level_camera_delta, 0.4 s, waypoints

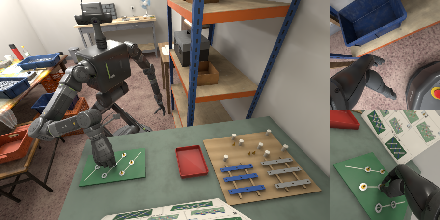R -268 592 357, 0 100 0, 49 0 -87, 0, tips 15 38 124, 16 56 126, 7 43 73, -10 40 65, -21 39 58. L -133 1125 1263, -47 84 -27, -81 -53 -24, 96, tips 15 12 123, 21 -106 124, 4 -106 125, -13 -107 122, -28 -104 102. Base. Camera 1472, -4 65 76, 100 6 0

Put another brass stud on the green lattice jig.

R499501502500501500500t500501500i500498499m500500501r500500500l500501499 L500500500 B500500500
